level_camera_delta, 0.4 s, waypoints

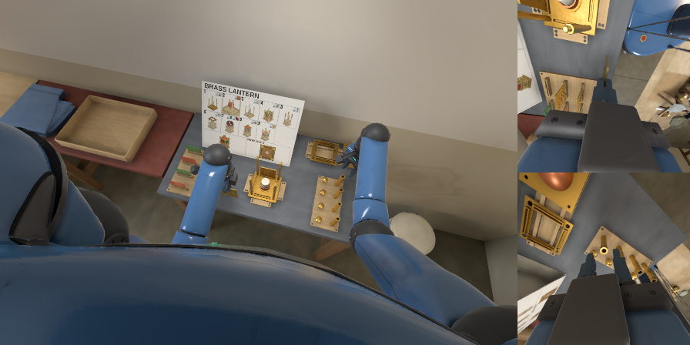R 347 797 410, 0 100 0, 50 0 -86, 34. L -118 792 334, -1 100 0, -26 0 -97, 2. Base. Camera 940, 0 89 45, 100 0 0

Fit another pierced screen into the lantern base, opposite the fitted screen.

R500500500 L592520484500500499498 B500500500
